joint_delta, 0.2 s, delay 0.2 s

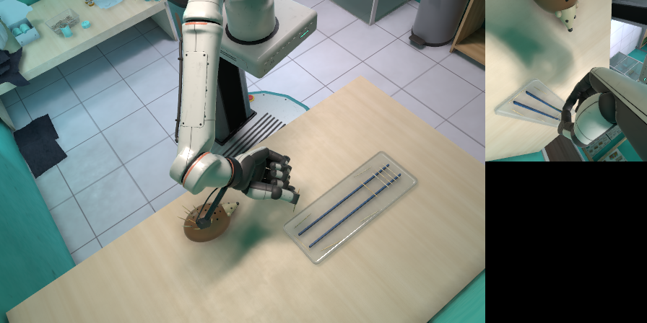R joints 57 48 79 7 100 76, 545 -369 101, 80 46 -37, -58 47 -67, 0, tips 25 58 154, 27 73 156, 9 61 100, -14 58 89, -31 56 80. Torso joints 520. Base. Camera 821 -728 954, -44 34 -83, 73 68 -11

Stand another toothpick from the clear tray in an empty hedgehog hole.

R560482583639462514501t500503499i500498500m500500500r500500500l501500499 B500500500
